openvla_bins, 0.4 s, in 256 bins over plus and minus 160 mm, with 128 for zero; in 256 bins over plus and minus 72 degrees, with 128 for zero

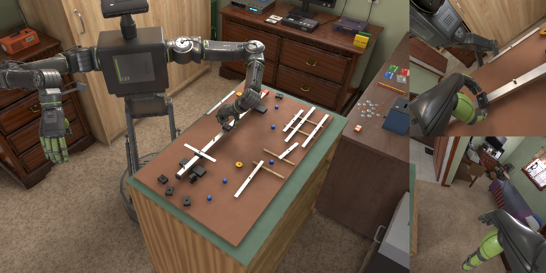R -458 33 1077, 2 71 70, 14 69 -71, 96, tips 15 -12 123, 21 106 124, 4 106 125, -13 107 122, -28 104 102. L 106 -57 1457, 3 71 70, 83 37 -41, 42, tips 15 -18 124, 24 -75 125, 7 -75 125, -10 -43 57, -22 -41 52. Base. Camera 1926, -3 -72 -70

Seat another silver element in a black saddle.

128 128 128 128 128 128 255 128 128 128 128 128 128 128 128 128 128 128 128 128 128 128 158 129 110 128 97 97 125 128 127 128 128 129 128 128 129 128 128 129 131 128 129 131 128 128 128
